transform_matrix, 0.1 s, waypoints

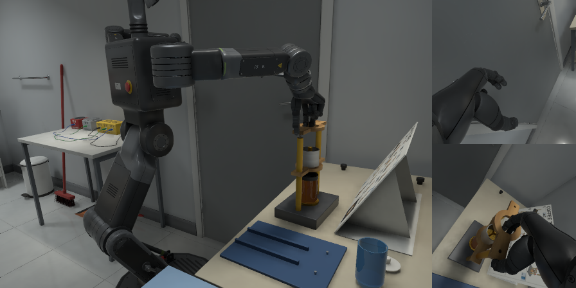R 195 -574 298, -2 0 -100, 98 18 -2, 60, tips 14 9 124, 23 84 125, 6 85 125, -10 43 56, -22 42 51. L 447 287 418, 0 0 -100, -95 30 0, 70, tips 15 -4 124, 24 -89 126, 6 -90 126, -10 -40 66, -22 -39 59. Base. Camera -557 -1092 503, 61 75 -27, 77 -64 -5
right matrix: -0.179 0.984 -0.016 0.195 0.984 0.179 -0.002 -0.574 0.001 -0.017 -1.000 0.298; gripper: 0.060; thumb: 0.014 0.009 0.124; index: 0.023 0.084 0.125; middle: 0.006 0.085 0.125; ring: -0.010 0.043 0.056; little: -0.022 0.042 0.051
left matrix: -0.298 -0.954 0.005 0.447 -0.954 0.298 -0.001 0.287 0.000 -0.005 -1.000 0.418; gripper: 0.070; thumb: 0.015 -0.004 0.124; index: 0.024 -0.089 0.126; middle: 0.006 -0.090 0.126; ring: -0.010 -0.040 0.066; little: -0.022 -0.039 0.059
base: 0.000 0.000 0.000

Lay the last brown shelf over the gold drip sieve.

right matrix: -0.187 0.982 -0.017 0.195 0.982 0.187 -0.002 -0.574 0.001 -0.017 -1.000 0.284; gripper: 0.046; thumb: 0.016 0.031 0.121; index: 0.023 0.073 0.125; middle: 0.006 0.073 0.123; little: -0.021 0.041 0.052
left matrix: -0.298 -0.954 0.002 0.448 -0.954 0.298 -0.003 0.287 0.002 -0.003 -1.000 0.418; gripper: 0.071; ring: -0.010 -0.040 0.065; little: -0.021 -0.039 0.059
base: 0.000 0.000 0.001
